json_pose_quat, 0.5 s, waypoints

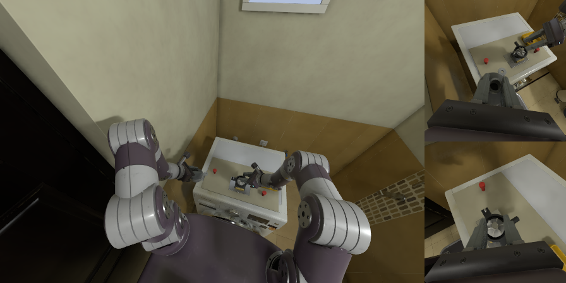R 458 -29 135, 32 63 -71, 92 -38 8, 36. L 345 224 248, 56 -40 -72, -57 -82 1, 27. Base. Camera -5 26 918, 64 21 -74, 31 -95 0
{"right": {"position": [0.458, -0.029, 0.135], "rotation": [0.180, -0.760, -0.529, -0.333], "gripper": 0.036}, "left": {"position": [0.345, 0.224, 0.248], "rotation": [0.115, 0.885, -0.278, 0.355], "gripper": 0.027}, "base": [0.000, 0.000, 0.000]}

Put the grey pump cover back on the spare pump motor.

{"right": {"position": [0.452, -0.087, 0.145], "rotation": [0.015, -0.466, -0.846, -0.257], "gripper": 0.040}, "left": {"position": [0.344, 0.224, 0.248], "gripper": 0.017}}
